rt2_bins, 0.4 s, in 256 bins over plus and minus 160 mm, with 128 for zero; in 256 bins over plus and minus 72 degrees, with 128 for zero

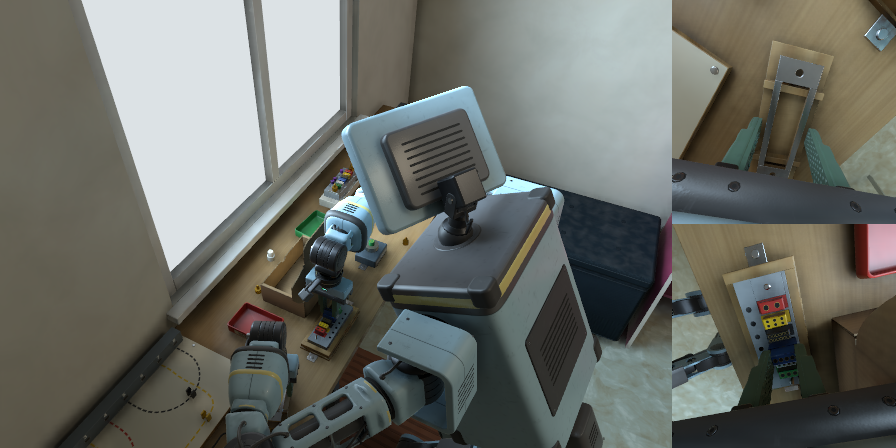R 402 67 851, 1 1 -100, 99 11 1, 25. L 386 310 809, -1 0 -100, -88 -48 1, 50. Base. Camera -113 770 1941, 43 -61 -67, -82 -57 -1

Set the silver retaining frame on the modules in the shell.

0 128 128 124 128 128 128 255 128 128 127 128 128 128 140 128 128 128
